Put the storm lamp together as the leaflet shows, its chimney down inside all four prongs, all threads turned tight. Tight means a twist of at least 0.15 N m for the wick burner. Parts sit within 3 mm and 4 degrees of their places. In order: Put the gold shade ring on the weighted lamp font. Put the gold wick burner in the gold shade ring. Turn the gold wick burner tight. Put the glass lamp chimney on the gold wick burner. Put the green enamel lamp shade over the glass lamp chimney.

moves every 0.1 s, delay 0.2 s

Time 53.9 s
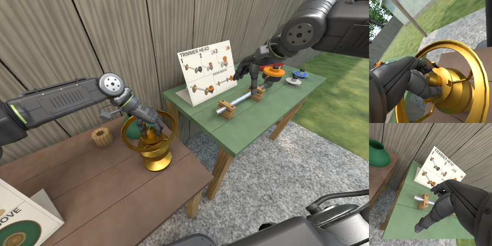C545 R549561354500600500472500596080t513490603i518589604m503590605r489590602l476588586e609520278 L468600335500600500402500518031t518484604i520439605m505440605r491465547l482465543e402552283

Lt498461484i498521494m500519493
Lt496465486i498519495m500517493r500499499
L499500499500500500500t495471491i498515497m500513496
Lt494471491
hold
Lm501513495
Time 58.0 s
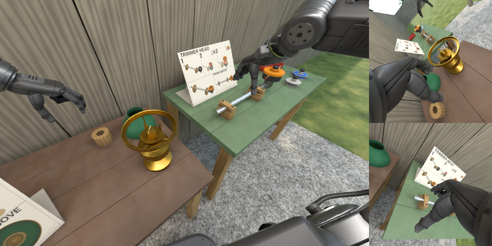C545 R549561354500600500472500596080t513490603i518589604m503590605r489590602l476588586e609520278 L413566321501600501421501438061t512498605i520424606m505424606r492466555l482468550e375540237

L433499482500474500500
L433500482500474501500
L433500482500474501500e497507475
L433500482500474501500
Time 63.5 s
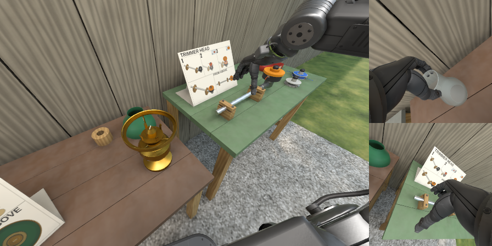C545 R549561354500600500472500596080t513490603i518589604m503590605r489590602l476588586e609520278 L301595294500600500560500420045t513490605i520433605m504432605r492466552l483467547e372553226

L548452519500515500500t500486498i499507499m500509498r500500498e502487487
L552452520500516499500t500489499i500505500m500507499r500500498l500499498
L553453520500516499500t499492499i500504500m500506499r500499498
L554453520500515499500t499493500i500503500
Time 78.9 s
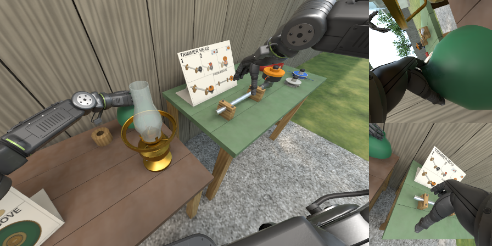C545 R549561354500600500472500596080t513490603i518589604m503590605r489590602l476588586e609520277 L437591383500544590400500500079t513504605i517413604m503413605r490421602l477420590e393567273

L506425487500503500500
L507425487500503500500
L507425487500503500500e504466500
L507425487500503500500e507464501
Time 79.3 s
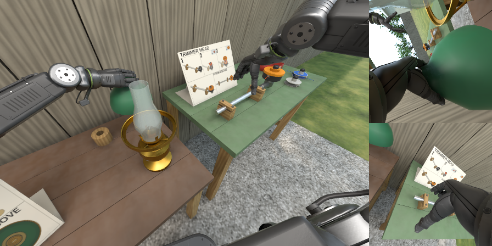C545 R549561354500600500472500596080t513490603i518589604m503590605r489590602l476588586e609520277 L440567379503544590400500504079t513504605i517413604m503413605r490421602l477420590e391554272

L507426486500503500500e509464502
L508427485500503499500e511465502
L511429479501503499500e509466499
L516433472501503500500e507466494
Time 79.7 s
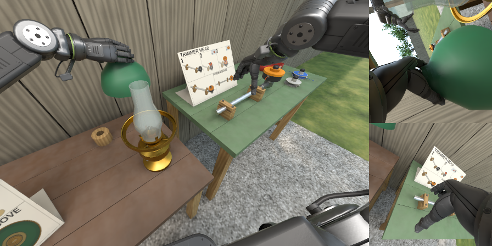C545 R549561354500600500472500596080t513490603i518589604m503590605r489590602l476588586e609519277 L442543375506544589400500507079t513504605i517413604m503413605r490421602l477420590e393542272

L523443461500503500500e501470487
L528455452500503500500e495474481
L533471444500503500500e489480476
L536485440500504500500t500462499i500527503e485485472
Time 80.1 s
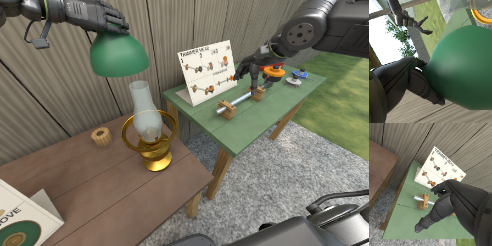C545 R549561354500600500472500596080t513490603i518589604m503590605r489590602l476588586e609520277 L448522366509544589401500511079t513504605i517413604m503413605r490421602l477420590e394532269

L536502439
L535518441500504499500
L530536450
L523551461500504500500e483513482
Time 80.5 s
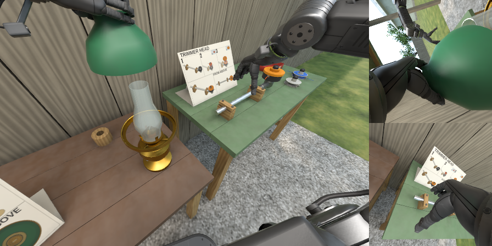C545 R549561354500600500472500596080t513490603i518589604m503590605r489590602l476588586e609520278 L459518348512544589401500513078t513504605i518413604m504413605r490421602l477420590e389528259

L515563474499504500500e485519488
L508570485499504500500e486524493
L503571492499504500500e488527497
L501568496500504500500e490527499
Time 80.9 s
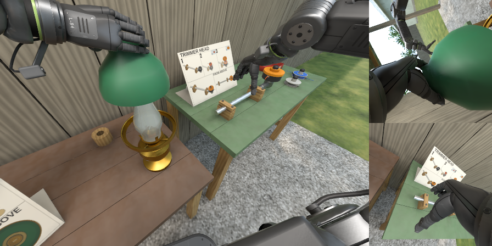C545 R549561354500600500472500596080t513490603i518589604m503590605r489590602l476588586e609520278 L467534336515543589401500517078t513504605i518413604m504413605r490421602l477420590e383533254

L500558497e493525501
L500547497500502500500e495519501
L500531498e498512502
L501516498499501500500
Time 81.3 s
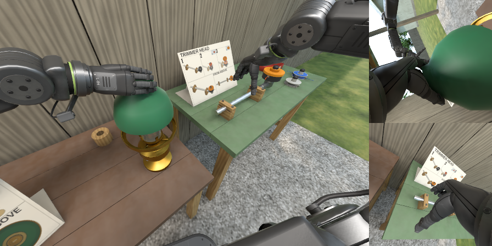C545 R549561354500600500472500596080t513490603i518589604m503590605r489590602l476588586e609520278 L467556335518543588402500520078t513504605i518413604m504413605r490421602l477420590e381541254

hold
Lt500463499i499528503
L500499498
hold
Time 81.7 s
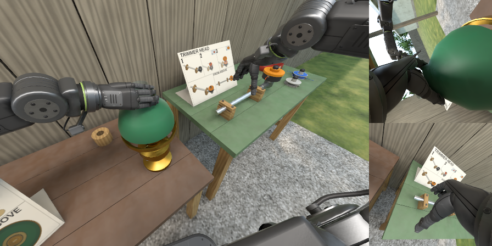C545 R549561354500600500472500596080t513490603i518589604m503590605r489590602l476588586e609520278 L467562335519544588402500521078t513504605i518413604m504413605r490421602l477420590e380542254

hold
L500505498501500499500
L500511498
L500515498501500499500
L500514498501500499500
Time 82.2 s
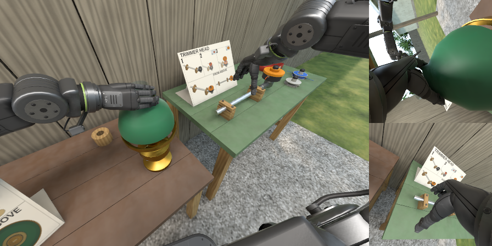C545 R549561354500600500472500596080t513490603i518589604m503590605r489590602l476588586e609520278 L467563335519544588402501521078t512504605i518413604m504413605r490421602l477420590e380543254

L500513498
L500511498
L500508498501500500500
L501506498
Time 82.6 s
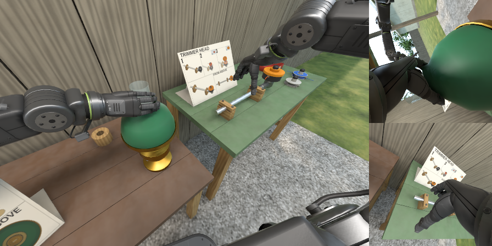C545 R549561354500600500472500596080t513490603i518589604m503590605r489590602l476588586e609520278 L468568335520543588402501521078t512504605i518413604m504413605r490421602l477420590e380545254

L501504498
hold
hold
hold
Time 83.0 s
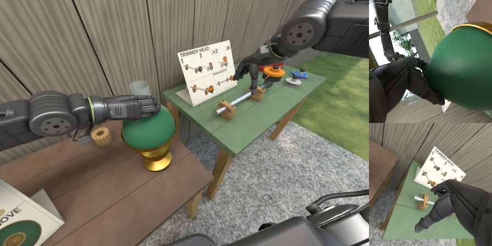C545 R549561354500600500472500596080t513490603i518589604m503590605r489590602l476588586e609520278 L468570335520542588402501521078t512504605i518413604m504413605r490421602l477420590e380546254

Lt501472501i499521503m500511500
L500500499t500491502i500507502m500504501
Lt500501500i500499500m500499500r500499500
Lm500498500r500498500l500499499
Lt500499500i500499500m500498500r500497500l500498499
Lt501500500i500499500m500498499r500497500l500497499
Lt501503499i500497499m500495498r500493500l499492496
Lt501510495i500493496m500491495r500485496l499486492
Lt501512494i500494495m500493497
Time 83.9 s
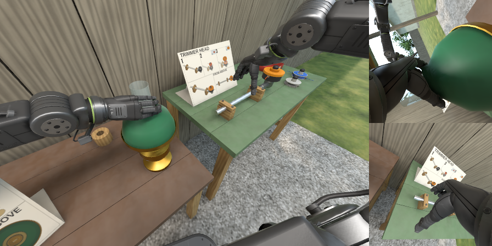C545 R549561354500600500472500596080t513490603i518589604m503590605r489590602l476588586e609520278 L468570335520542588402501521080t512509604i518408603m504409604r489416602l477418589e380546255

Lt500507496i500495496m500497498
Li500499499l500497498
Lt501499500i500501500
Lt500499501i500502501
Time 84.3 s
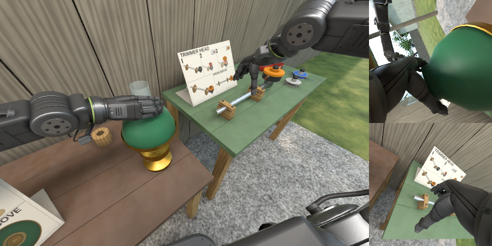C545 R549561354500600500472500596080t513490603i518589604m503590605r489590602l476588586e609520278 L468570335520542588402501521080t513518599i518402599m504403601r489403598l476406582e380546255

hold
L499499497
L498496490
L496491481
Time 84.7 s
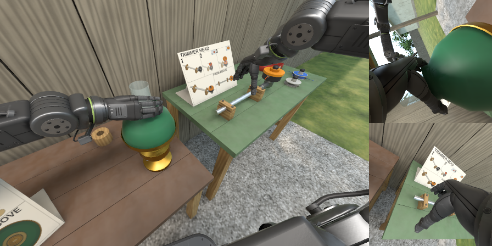C545 R549561354500600500472500596080t513490603i518589604m503590605r489590602l476588586e609520278 L468570334520542588402501521080t513518600i518404600m504404601r489403598l476406581e380546254

L492484467e490493473
L487479456
L477476450
L468476450
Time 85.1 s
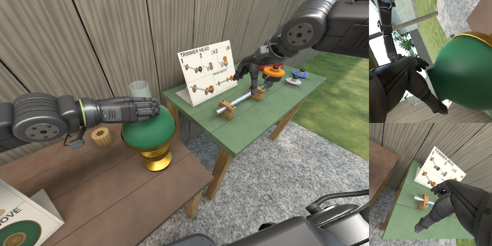C545 R549561354500600500472500596080t513490603i518589604m503590605r489590602l476588586e609520278 L465566326520542589402501521080t513518600i518404600m504404601r489403598l476406581e377544247

L460477454
L456480458
L459483464
L465486471
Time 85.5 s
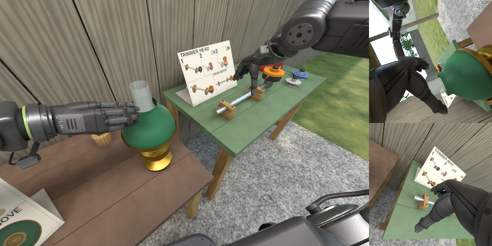C545 R549561354500600500472500596080t513490603i518589604m503590605r489590602l476588586e609520278 L454559311519542589402501521080t513517600i518404600m504404601r489403598l476406581e371549227

L478491481
L489495490
hold
L499499499
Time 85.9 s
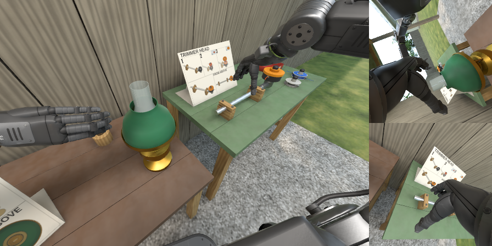C545 R549561354500600500472500596080t513490603i518589604m503590605r489590602l476588586e609520278 L445555304520542589402501521080t513517600i518404600m504404601r489403598l476406581e371553214

hold
hold
hold
hold
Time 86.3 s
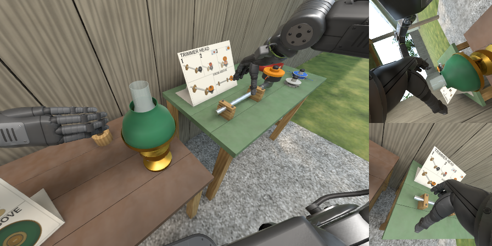C545 R549561354500600500472500596080t513490603i518589604m503590605r489590602l476588586e609519278 L445555304520542588402501521080t513517600i518404600m504404601r489403598l476406581e371553214

hold
hold
hold
hold
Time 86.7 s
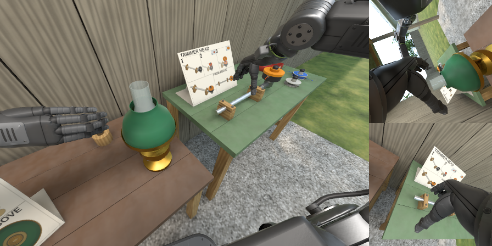C545 R549561354500600500472500596080t513490603i518589604m503590605r489590602l476588586e609520278 L444555304520542588402501521080t513517600i518404600m504404601r489403598l476406581e371553214

hold
hold
hold
hold
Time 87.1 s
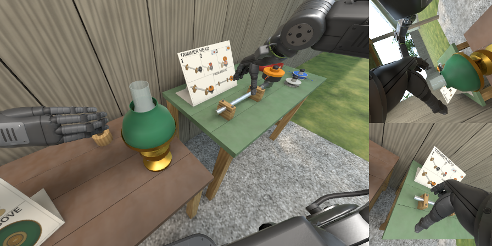C545 R549561354500600500472500596080t513490603i518589604m503590605r489590602l476588586e609520278 L444555304520542588402501521080t513517600i518404600m504404601r489403598l476406581e371553214

done
